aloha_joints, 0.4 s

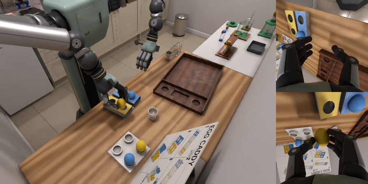R joints -34 124 34 134 -49 -10 71, 516 -264 1014, 51 11 -85, 2 99 14, 36, tips 0 -27 145, 23 22 146, 0 27 147, -23 20 146. L joints 112 41 -107 121 -51 15 88, 463 32 1002, 2 -47 -88, -4 88 -47, 55, tips 0 37 145, 23 -35 146, 0 -35 147, -23 -35 146. Torso joints 709. Base. Camera 845 -617 1579, -38 58 -72, 83 55 0
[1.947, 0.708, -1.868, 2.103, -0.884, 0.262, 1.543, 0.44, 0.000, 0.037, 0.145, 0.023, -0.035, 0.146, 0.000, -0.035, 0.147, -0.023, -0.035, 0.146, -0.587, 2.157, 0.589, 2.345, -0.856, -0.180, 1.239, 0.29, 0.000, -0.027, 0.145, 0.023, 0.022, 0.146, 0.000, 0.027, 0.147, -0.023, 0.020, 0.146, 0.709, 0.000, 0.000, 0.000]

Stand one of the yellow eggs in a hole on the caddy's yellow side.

[1.947, 0.708, -1.868, 2.104, -0.884, 0.261, 1.544, 0.43, 0.000, 0.037, 0.145, 0.023, -0.035, 0.146, 0.000, -0.035, 0.147, -0.023, -0.035, 0.146, -0.691, 2.246, 0.613, 2.418, -0.786, -0.290, 1.304, 0.17, 0.000, -0.020, 0.143, 0.023, 0.022, 0.146, 0.000, 0.017, 0.145, -0.023, 0.020, 0.146, 0.709, 0.000, 0.000, 0.000]
